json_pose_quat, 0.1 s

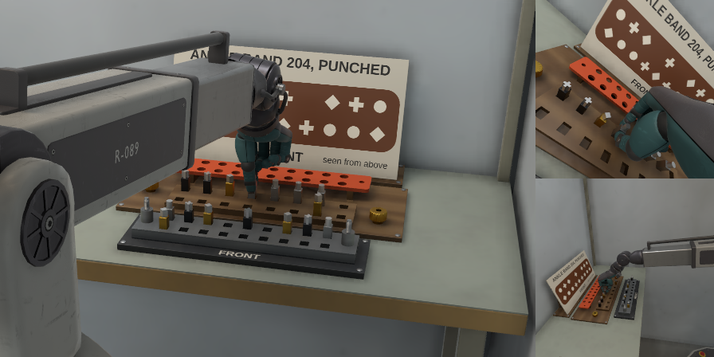R 786 217 34, 0 0 -100, 93 36 0, 0, tips 16 40 121, 16 62 122, 6 34 82, -8 30 74, -17 31 65. Base. Camera -280 -465 604, 78 48 -41, 53 -84 3
{"arm": {"position": [0.786, 0.217, 0.034], "rotation": [0.001, -0.564, -0.826, 0.000], "gripper": 0.000, "thumb": [0.016, 0.040, 0.121], "index": [0.016, 0.062, 0.122], "middle": [0.006, 0.034, 0.082], "ring": [-0.008, 0.030, 0.074], "little": [-0.017, 0.031, 0.065]}, "base": [0.000, 0.000, 0.000]}

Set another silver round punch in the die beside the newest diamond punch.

{"arm": {"position": [0.786, 0.217, 0.058], "thumb": [0.017, 0.048, 0.117], "index": [0.017, 0.053, 0.120], "middle": [0.006, 0.033, 0.078], "ring": [-0.008, 0.029, 0.070], "little": [-0.016, 0.030, 0.061]}}
